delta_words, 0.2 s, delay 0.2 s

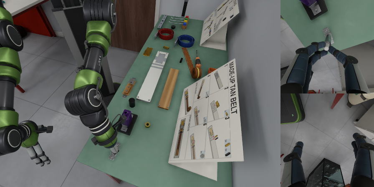R -406 601 198, 0 100 0, 33 0 -94, 126, tips 0 -75 146, 12 74 147, -12 74 147. L -119 541 179, -5 100 6, 64 8 -76, 2, tips 0 10 145, 12 -12 147, -12 -5 146. Base. Camera 1507, -1 79 61, 100 1 0

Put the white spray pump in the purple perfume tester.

R right 0 L up 21 close 2t500498499i500505498m500499500 B500500500
